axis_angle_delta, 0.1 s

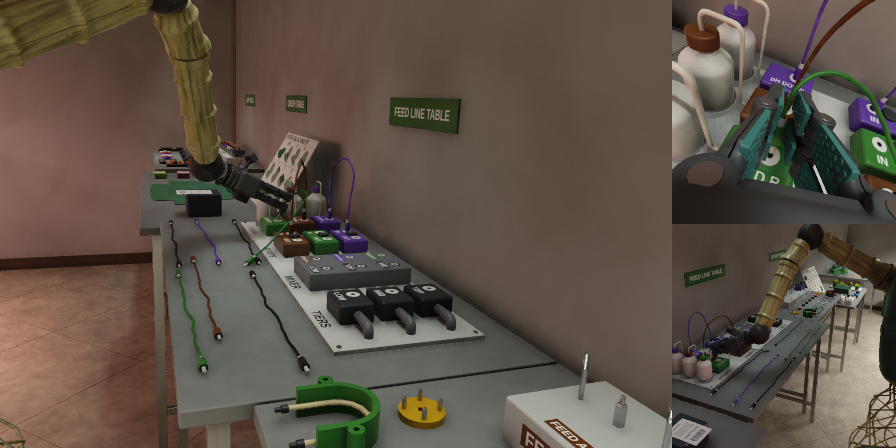R 911 58 101, 89 -11 -43, -12 -99 0, 12. Camera 215 -1279 378, 54 82 -22, 84 -54 4

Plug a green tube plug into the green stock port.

position: 0.1 0.0 -0.6; gripper: 1.0
